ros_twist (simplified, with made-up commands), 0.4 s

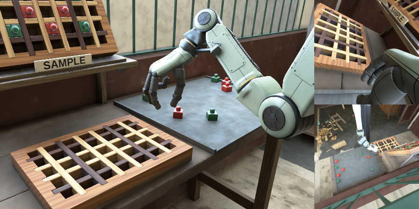R 441 287 86, 0 1 -100, -8 100 1, 32, tips 19 30 149, 31 81 150, 8 82 150, -14 48 80. Base. Camera -332 433 393, 92 -14 -37, -15 -99 3

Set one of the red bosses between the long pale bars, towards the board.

twist: {linear: {x: 0.115, y: -0.122, z: -0.022}, angular: {x: -0.01, y: 0.00, z: -0.22}}
gripper: {position: 0.026}
thumb: {thumb_x: 0.001, thumb_y: 0.006, thumb_z: -0.001}
index: {index_x: -0.002, index_y: -0.001, index_z: 0.000}
middle: {middle_x: 0.000, middle_y: -0.003, middle_z: -0.003}
ring: {ring_x: 0.000, ring_y: 0.003, ring_z: 0.000}
cmd_vel: {linear: {x: 0.000, y: 0.000}, angular: {z: 0.000}}
